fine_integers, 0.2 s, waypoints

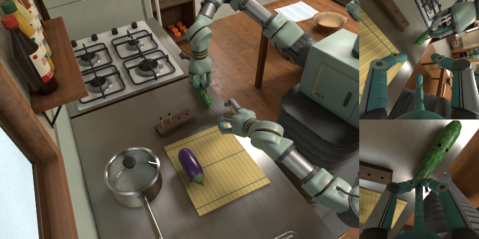R 393 -381 993, 0 0 -100, -97 23 0, 3, tips 0 -10 147, 8 5 147, -8 4 147. L 426 -166 1023, -18 -87 -47, -10 -46 88, 58, tips 0 37 147, 32 -19 147, -32 -18 147. Base. Camera 898 358 1770, -32 -60 -73, -83 55 -9
39305,-38058,99334,-19513,24607,-2,288,0,-972,14660,847,502,14740,-755,443,14655,42581,-16637,102346,20492,-2139,-1250,5796,0,3687,14653,3207,-1863,14671,-3214,-1829,14671,0,0,0

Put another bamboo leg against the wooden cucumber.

39301,-37975,99374,-19516,24602,-3,266,0,-1066,14659,848,551,14740,-763,492,14656,42575,-16649,102345,20491,-2137,-1254,5777,0,3713,14597,3222,-1855,14626,-3246,-1809,14625,-6,-1,-1
